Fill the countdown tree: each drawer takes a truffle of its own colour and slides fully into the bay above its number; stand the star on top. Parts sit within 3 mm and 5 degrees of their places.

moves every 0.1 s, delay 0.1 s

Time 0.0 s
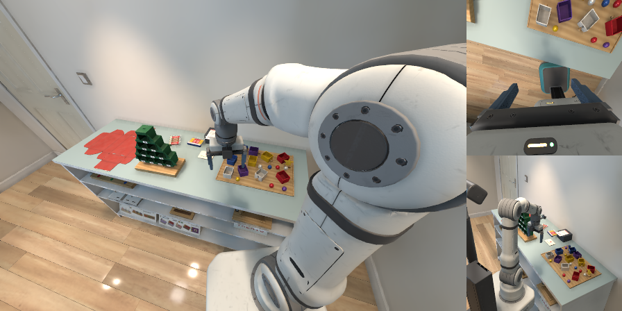C543 R494610351500600500600500508110e530513274

hold
B498500503
B491500511
B482500523
R500499497 B473499538
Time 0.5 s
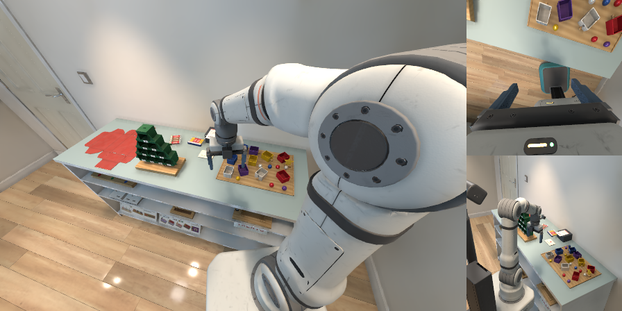C543 R494610351500600500600500508110e530513273

B465499552
R499500499 B458498567
R499500499 B452498578
B448497589
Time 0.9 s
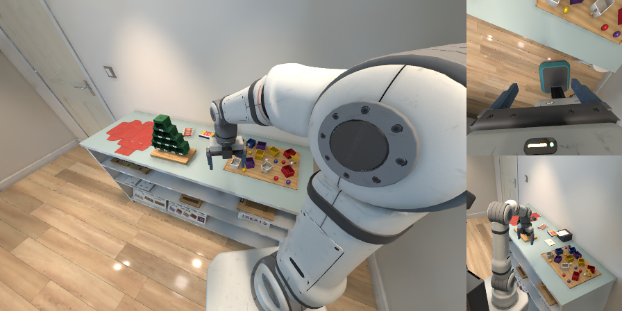C543 R494610351500600500600500508110e530513274

R499500500 B445496596
B444495600
B445496601
B447494602
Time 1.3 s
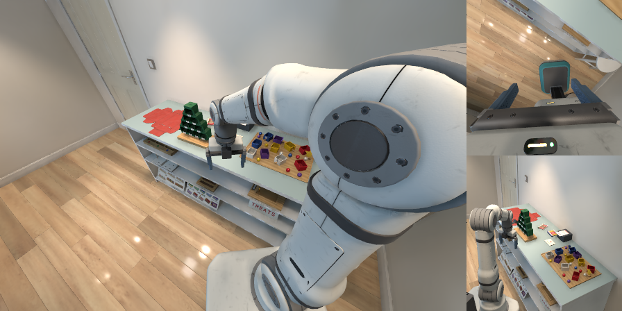C543 R494610351500600501600500508110e530513274

B450492597
B457493587
B465494574
B470490551
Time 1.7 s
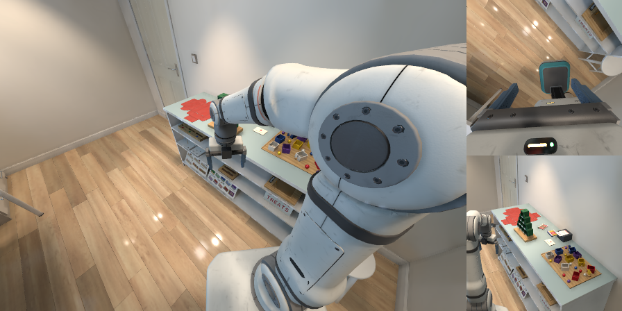C543 R494610351501600500600499508110e531513273

R504499500 B478489529
R504499500 B490491510
B499490501
R501501503 B508489503
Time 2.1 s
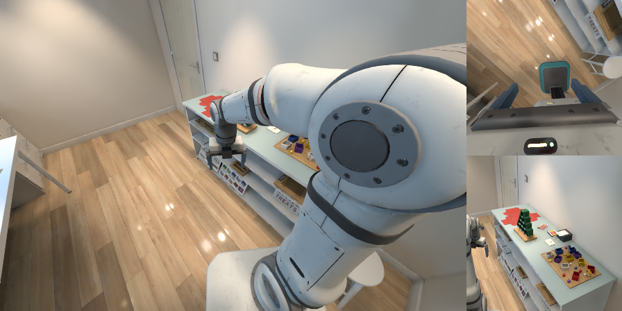C543 R494610351500600500600500508110e531513273

B518489512
B527490528
B535492544
B541493559
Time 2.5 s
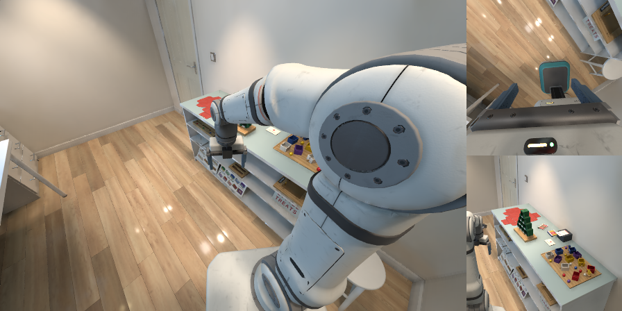C543 R494610351500600500600500508110e530513273

R500500499 B547495572
B552498582
R498501501 B555499588
B556501591
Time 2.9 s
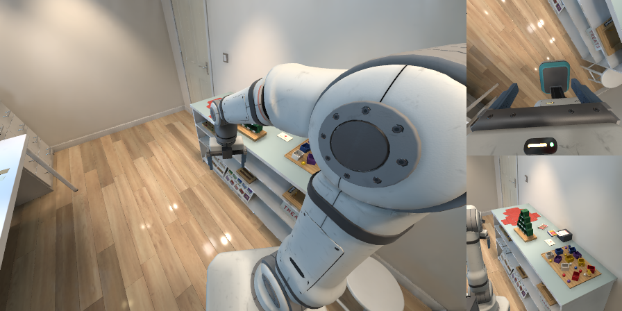C543 R494610351500600500600500508110e530513273

B557503590
B555505584
B549505578
B543506570
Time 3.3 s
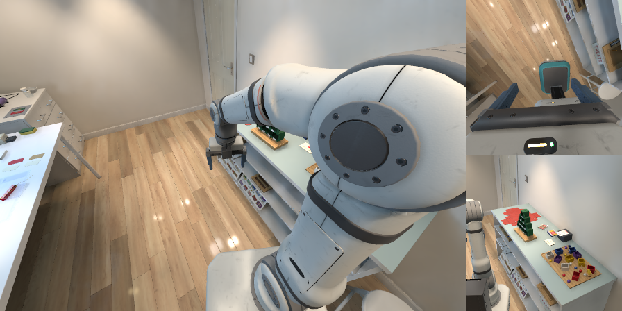C543 R494610351500600500600500508110e530513273

B537508555
B528509539
B518509524
B510511506
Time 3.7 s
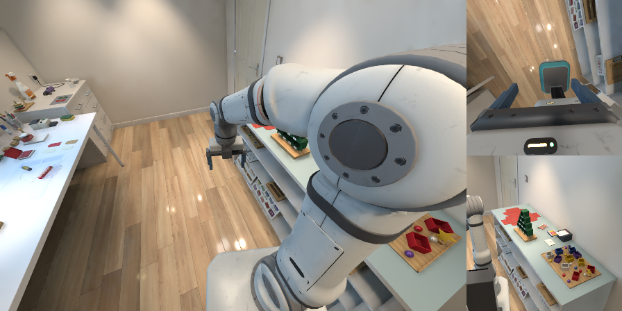C543 R494610351500600500600500508110e530513274

R501500500 B504512492
B502512484
B502512475
B503511463
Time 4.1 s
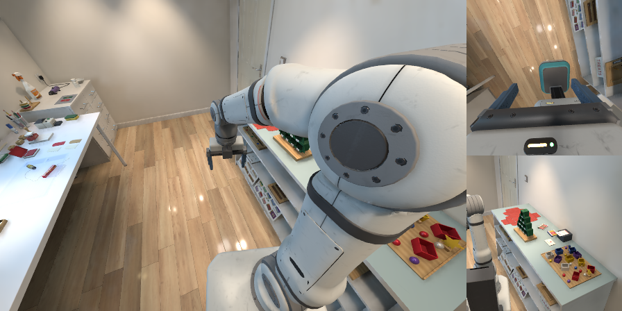C543 R494610351500600500600500508110e530513274

R500500501 B505511452
B507511440
B508510426
R501500500 B510510414
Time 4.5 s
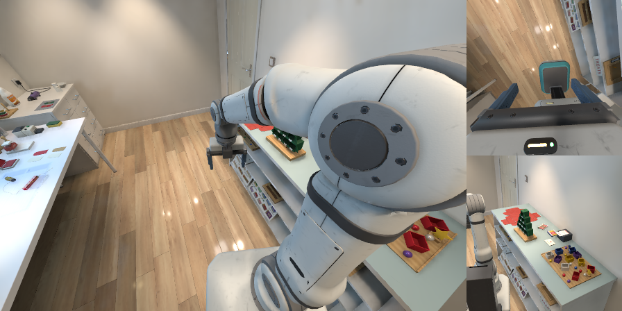C543 R494610351500600500600500508110e530513274

B511509402
R501500501 B512508393
R500500500500501500500 B514507383
R501500500 B515506375
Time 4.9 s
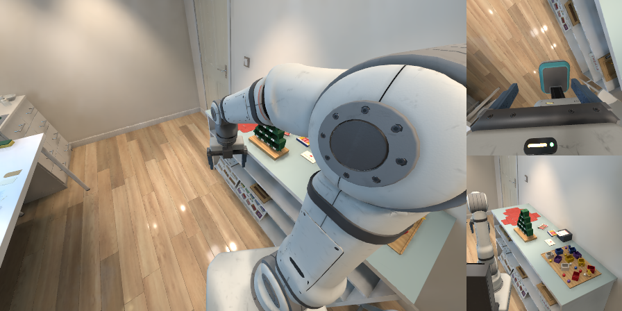C543 R495610352500600501600500507110e531513274

B516505368
B515505360
R499499498 B518501359
B519499356
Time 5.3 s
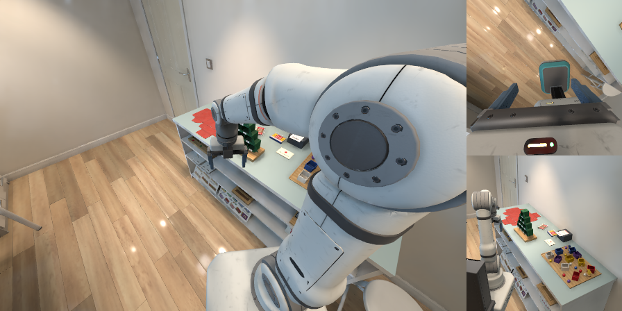C543 R495610352500600501600500507110e531513274

B517501357
B517499359
B521492375
B520494379
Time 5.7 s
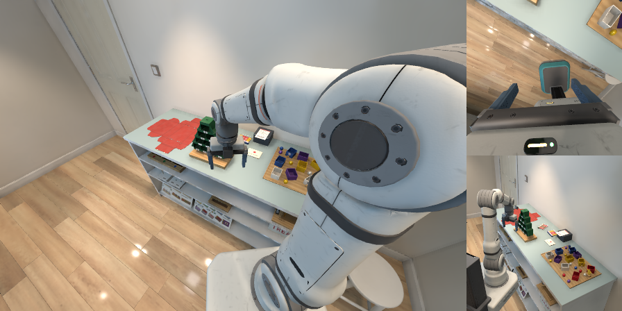C543 R495610351500600501600500507110e530513274

B516497384
B520491397
B521487412
R505502506 B516493422
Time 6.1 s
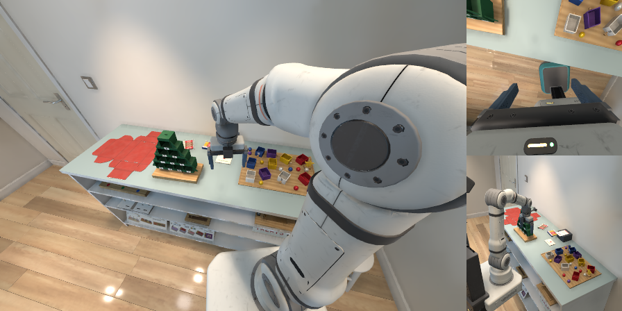C544 R494610351500600500600500507110e528513271

B515492425
B517486446
B512488457
R497500497500499500500 B508490459
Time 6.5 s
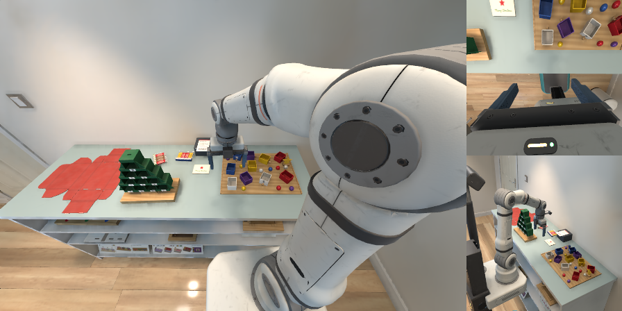C544 R494611351500600500600500507110e528513272

B507486470
B504486475
B502486477
R496499497 B501485483
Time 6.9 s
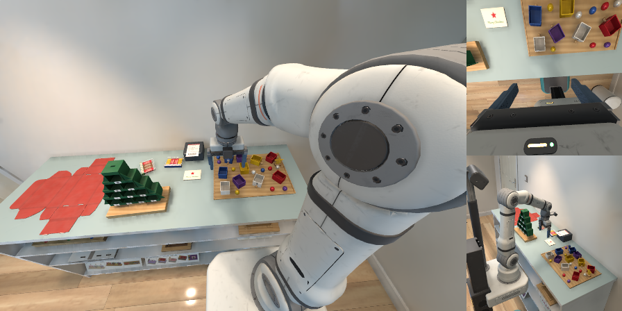C543 R495610351500600500600500508110e530513274

hold
R501500501
hold
hold
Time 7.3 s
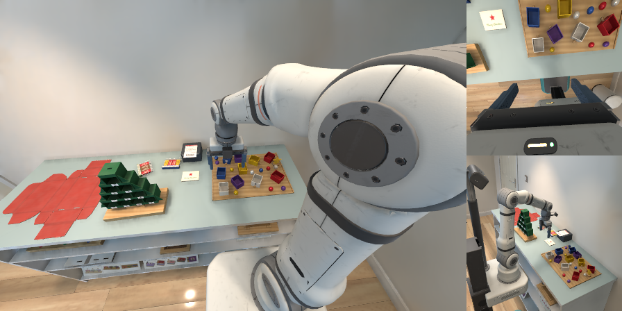C543 R495610351500600500600500508110e530513274

hold
hold
hold
hold
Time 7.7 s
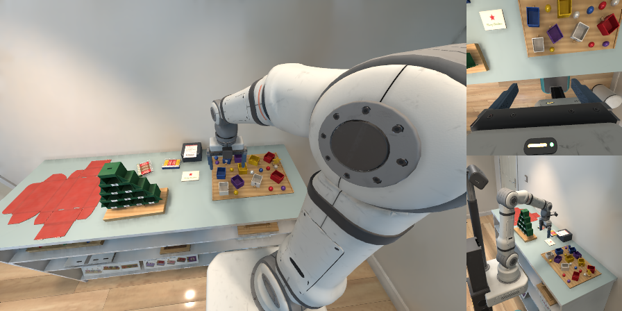C543 R495610351500600500600500508110e530513274

hold
hold
R500501500 B500500500
R500504500e500504500
R500510500e500511500
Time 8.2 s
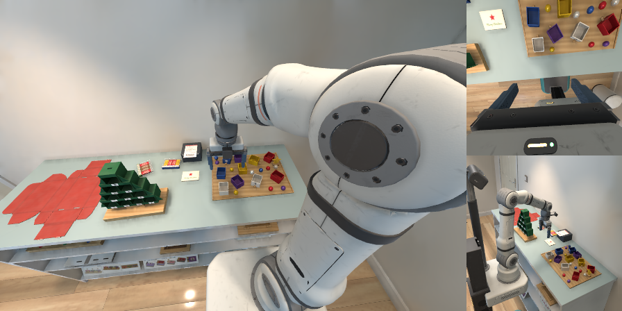C543 R494610351500600500600500508110e530513274

R500518500e500519500
R500524500e500523500
R500528500e499524502
R500528500e499523502
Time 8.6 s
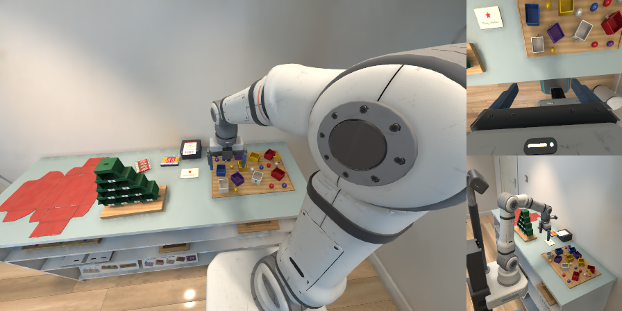C543 R494611351500600500600500508110e530513274

R500525500e500522501
R500522499e500522500
R500519500e501522499
R500522500e500522500
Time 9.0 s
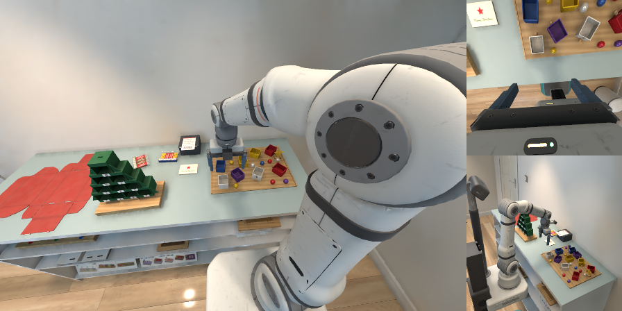C543 R494612351500600500600500508110e530513274

R500521500e500522499
R500522500e500522500
R500521500e500522500
R500522500e500522500
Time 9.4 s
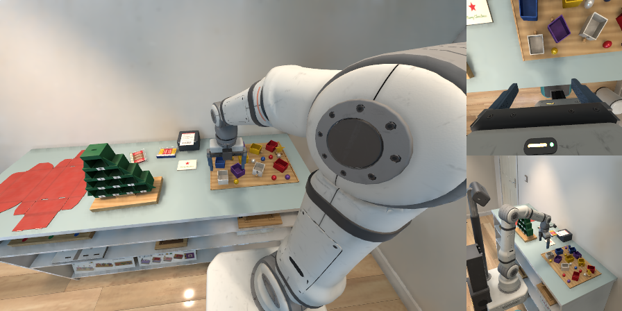C543 R494612351500600500600500508110e530513274

R500521500e500522499
R500520500e501522499
R500517500e501522498
R500512500e501518497
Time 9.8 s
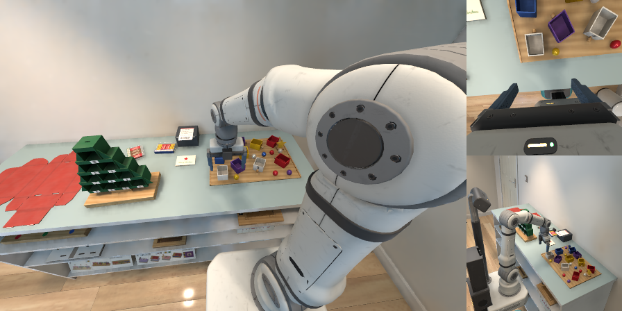C543 R494611351500600500600500508110e530513274

hold
hold
hold
hold
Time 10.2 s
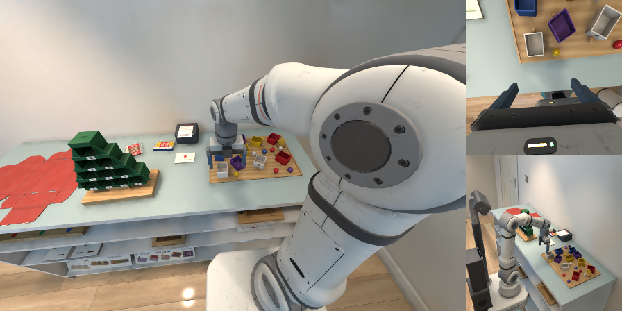C543 R494610351500600500600500508110e530513273

hold
R506500501500501500460
R515499504500503500460
R532498509500508500460
R547496514500514500460
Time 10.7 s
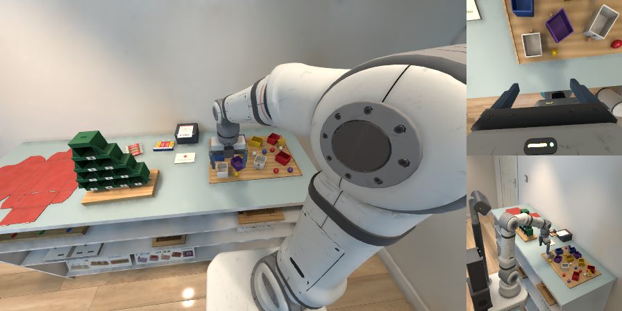C543 R498609352500600500600500505097e531513273

R559493518500521500460
R565490520500528499460
R567490521500533499465
R566492521500535499500
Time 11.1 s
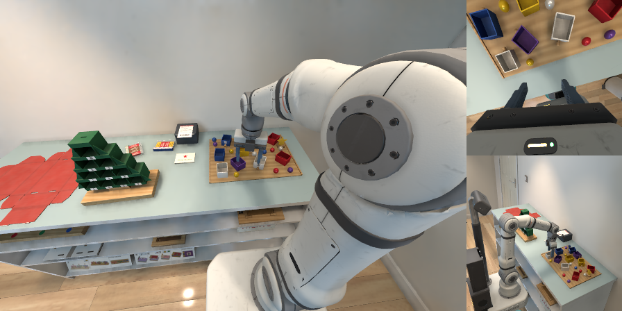C543 R522606359500600500597500474061e533513274

R564499519500533499500
R559508518500528499500
R543517514500519499500
R527523509500512499500
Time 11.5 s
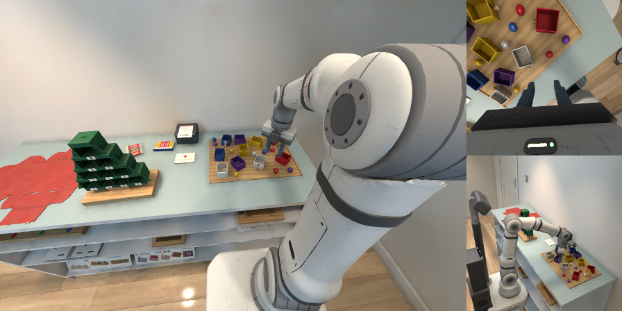C543 R546607366499600500577501437039e536514282

R512519504
R504512501
hold
hold
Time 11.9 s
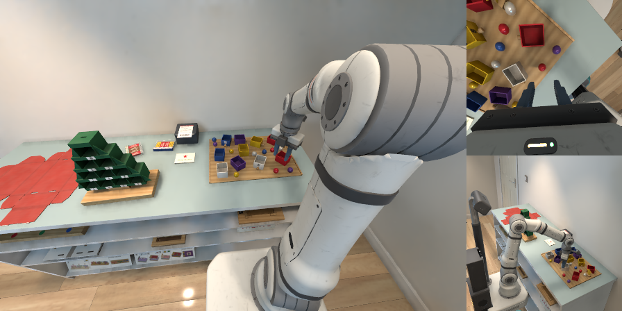C543 R551614368500600500573500431039e537514285

R500500500
hold
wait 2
R501506501
R501515503
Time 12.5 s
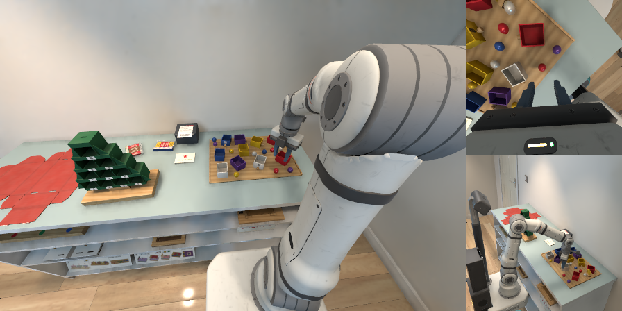C543 R551614368500600500573500432039e537514285

R502533507
R503547509
R503552507
R502546504
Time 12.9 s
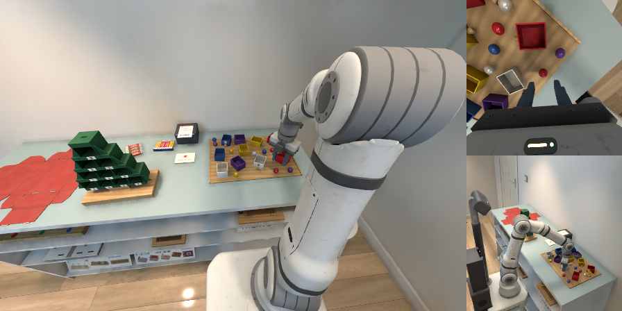C543 R552628370500600500573500432039e539517296

R500531501
R500516500500501500483
R500505500
hold
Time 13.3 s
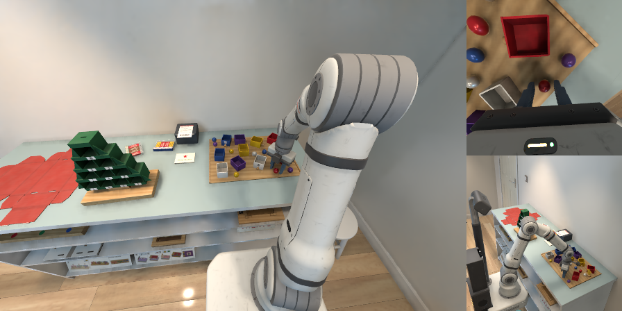C543 R552640371500600499572500431033e540519302

R500499500
hold
hold
R500500500500500500497
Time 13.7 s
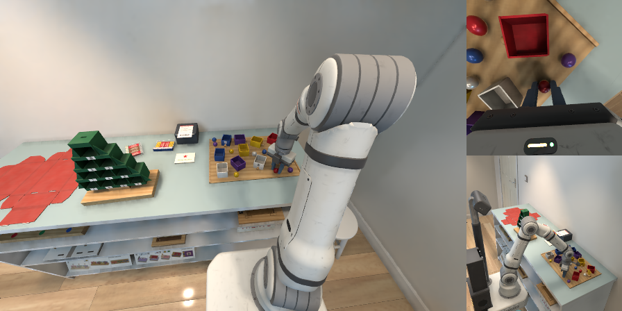C543 R552639371500600500572500431025e540519302

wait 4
R500493500
R500485501
R503471504
R507463509
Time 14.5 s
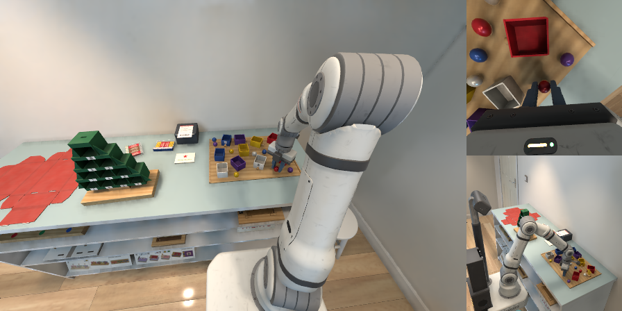C543 R552634372500600500572500431025e539518299

R516467523500501500500
R523481535500502500500
R526498540500502500500
R523508535500502500500
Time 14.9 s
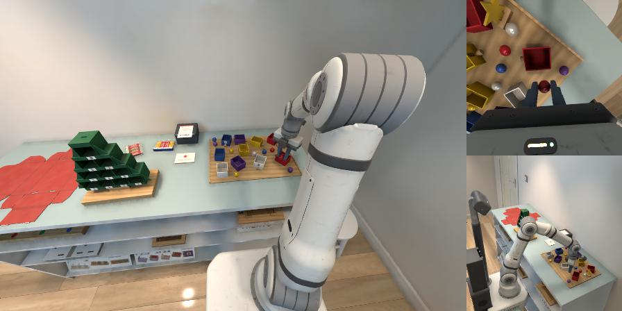C543 R560625383500600500571500430025e542520304

R515509523
R508506513
R503502504
hold
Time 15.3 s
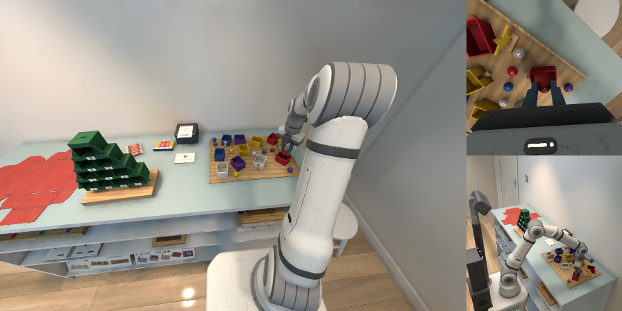C543 R564628390500600500570500429025e545523311

hold
R500500500
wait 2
R499505500
R499511500500501500500
R499522501
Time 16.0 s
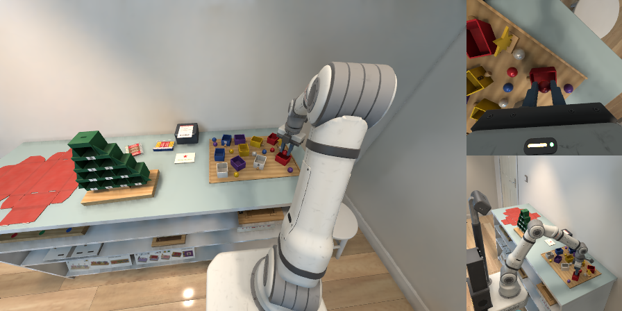C543 R564629390500600500570500429025e545524312

R500527501
R500523500
R500513500
hold
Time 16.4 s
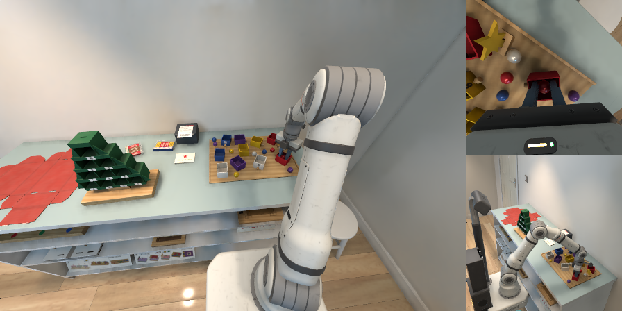C543 R564638390500600500570500428025e546526316

hold
hold
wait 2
R500500500500500500505
hold
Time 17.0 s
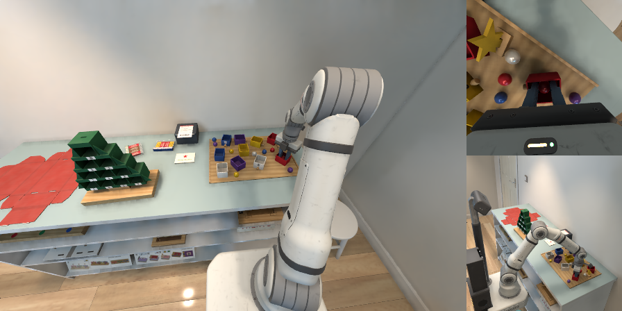C543 R564639390500600500570500428025e546526316

hold
hold
R500499500
R500493500
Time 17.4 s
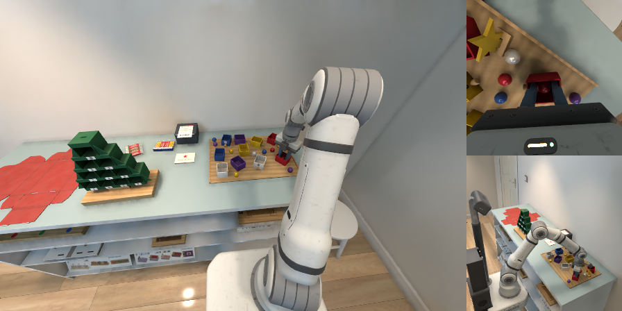C543 R564639390500600500570500428030e546526316

R500485499
R498474495500499500500
R497469490500497500500
R495476478500493500500
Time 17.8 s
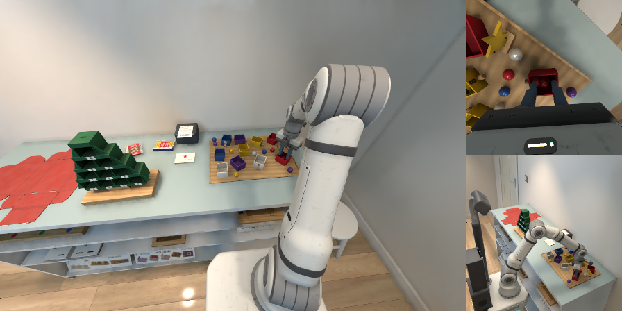C543 R564630388500600500571500429030e544523310

R496489467500490500509
R507499463500488500500
R518502465500488500500
R519504476500491500500
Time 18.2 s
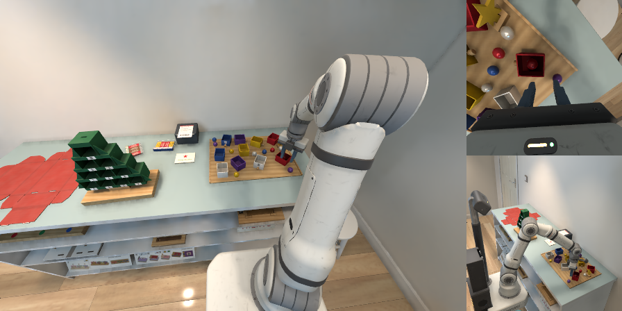C543 R566628375500600500581500441039e543518299

R512504487500495500500
R505502496
R502501499499499500500
R500500499
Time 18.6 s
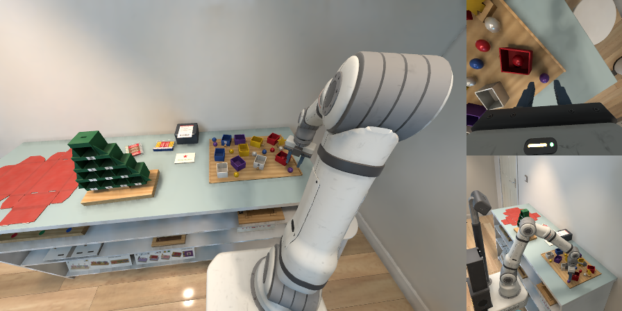C543 R569629372500600500583500445039e544518298

hold
hold
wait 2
R500505500
R500511500
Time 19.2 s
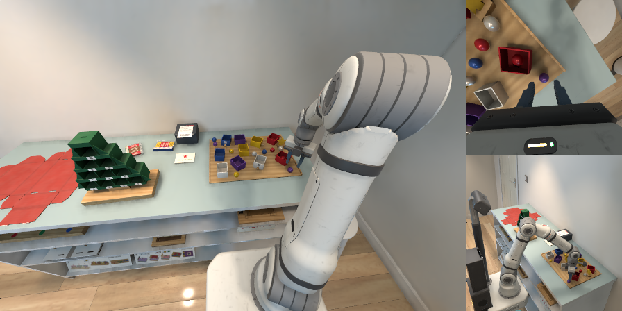C543 R569629372500600500584500445039e544518298

R500522500
R499527500
R499523500
R500512500501500500484
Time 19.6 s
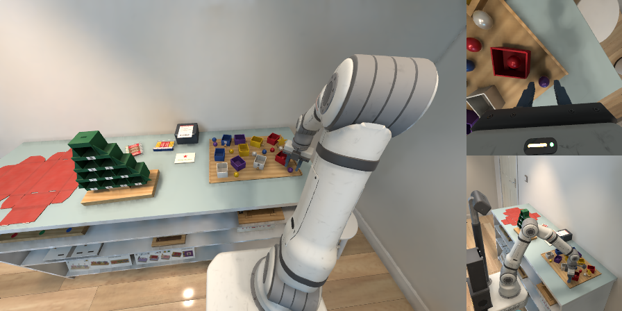C543 R569638372500600500584500445039e546520303

hold
hold
hold
R500499500500500500495
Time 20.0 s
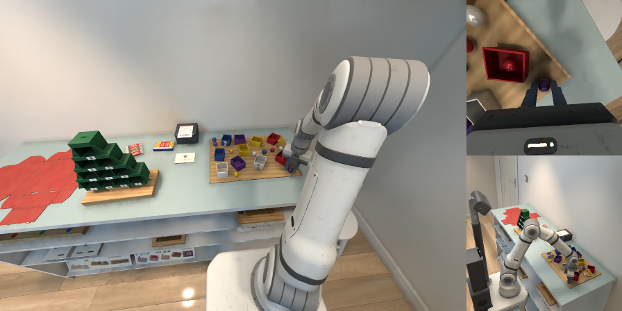C543 R569639371500600500584500445025e546520303

hold
hold
R500500500
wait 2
R500494500
R498485500
R491472501500502500500
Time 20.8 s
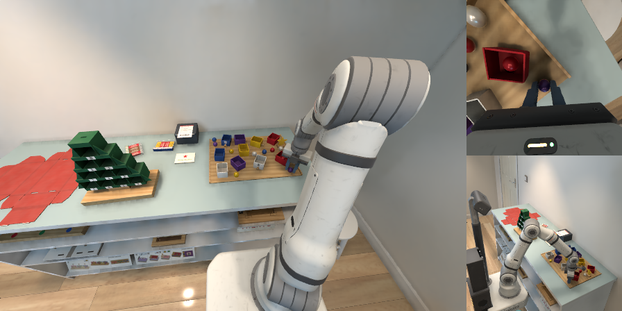C543 R569638371500600500584500445024e545520302

R480464503500504500500
R461467506499508500500
R443475509499512500500
R432486511499516500500
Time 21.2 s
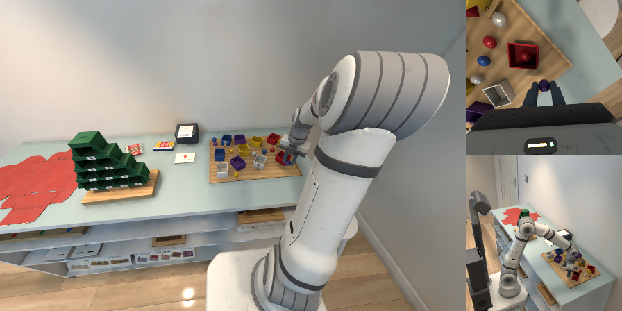C543 R558625373500600500579500439024e539517296

R429492512500519500500
R428501512500519501500
R429507512500516501500
R434511510500510501500
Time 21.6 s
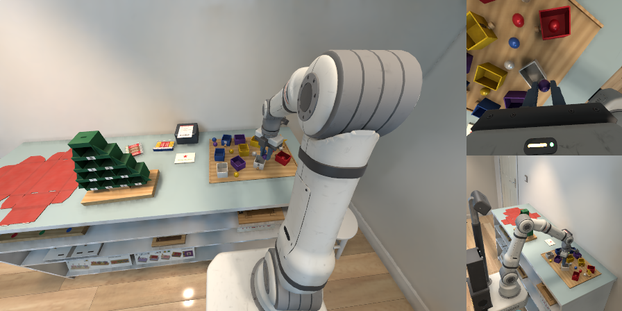C543 R530623378501600499562499421024e531518299

R442512509501505501500
R457511507
R473508505
R488504502
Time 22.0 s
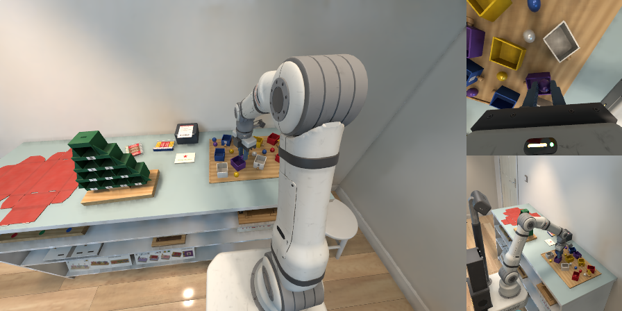C543 R509627382501600500556500417024e525520304

R496501501
hold
R500500500
hold
hold
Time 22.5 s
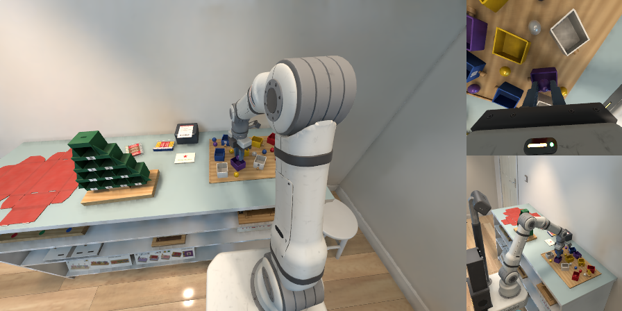C543 R507628382500600500556500417024e525520304

hold
R500505500
R499511499
R499522499
R499528499
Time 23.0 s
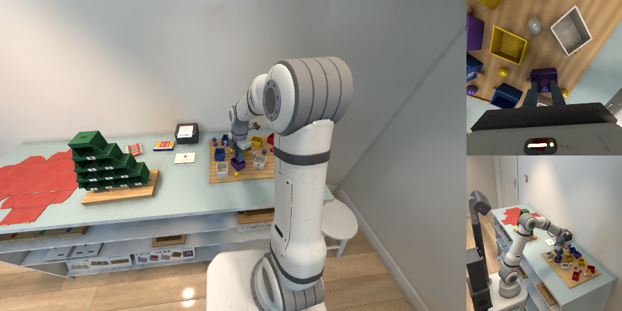C543 R507632382500600500556500417024e524521306

R500523500
R500513500
hold
hold
